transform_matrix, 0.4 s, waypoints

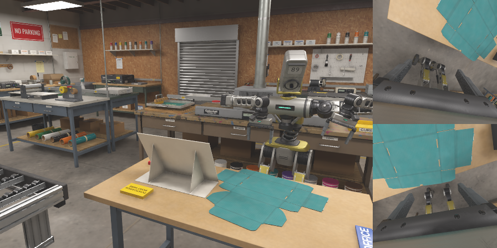R 464 -41 222, 0 0 -100, 0 -100 0, 110. L 312 307 251, 13 -27 -95, 27 -92 30, 110. Base. Camera 1830 378 638, -81 -54 -23, -55 83 0
right matrix: 1.000 0.000 0.000 0.464 0.000 -1.000 0.001 -0.041 0.000 -0.001 -1.000 0.222; gripper: 0.110
left matrix: 0.955 0.270 0.126 0.312 0.295 -0.916 -0.273 0.307 0.041 0.298 -0.954 0.251; gripper: 0.110
base: 0.000 0.000 0.000

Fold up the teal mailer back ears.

right matrix: 1.000 0.000 0.000 0.464 0.000 -1.000 0.000 -0.041 0.000 0.000 -1.000 0.222
left matrix: 0.994 -0.077 0.081 0.355 -0.057 -0.974 -0.220 0.189 0.096 0.214 -0.972 0.249
